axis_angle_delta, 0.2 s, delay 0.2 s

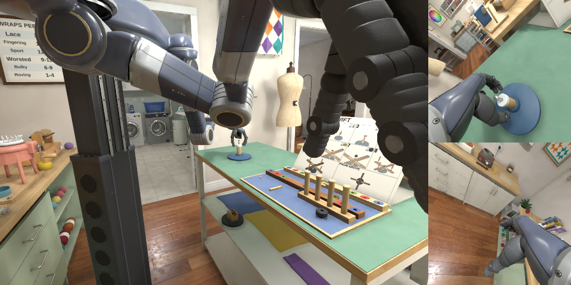R 468 -394 333, 2 1 -100, 41 -91 0, 96, tips 15 -12 123, 21 106 124, 4 106 125, -13 107 122, -28 104 102. L 216 682 87, 0 2 -100, -82 -57 -1, 52, tips 15 -13 124, 23 -80 125, 6 -80 125, -10 -41 64, -22 -40 56. Base. Camera 409 -523 375, -27 94 -22, 96 27 -4

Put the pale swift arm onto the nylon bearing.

right position: 0.0 0.0 0.0
left position: 0.1 0.0 1.5; gripper: 5.2; thumb: 0.0 0.0 0.0; index: 0.0 -0.1 0.0; middle: 0.0 0.0 0.0; ring: 0.0 0.0 0.2; little: 0.1 0.0 0.3
base: 0.0 0.0 0.0
